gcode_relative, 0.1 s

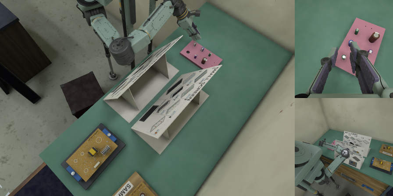R -47 505 107, -24 64 -73, 93 36 1, 28. Base. Camera 727 700 925, -33 -21 -92, -59 80 3

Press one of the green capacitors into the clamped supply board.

G91 G1 X-0.7 Y1.1 Z-5.1 A0.1 B-0.1 C0.3 S28.1
